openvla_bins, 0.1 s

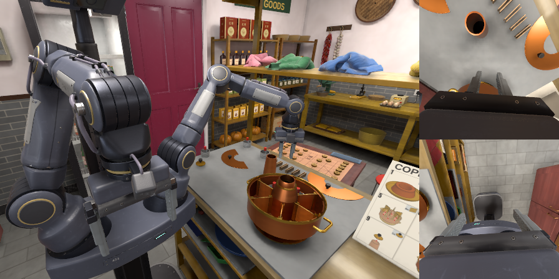R -121 156 361, 1 92 40, -79 24 -56, 110. L 332 69 893, 1 92 39, 98 6 -17, 34. Base. Camera 1458, -1 -92 -40

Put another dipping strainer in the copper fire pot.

128 128 128 128 128 128 255 128 122 146 128 128 128 78 128 128 128
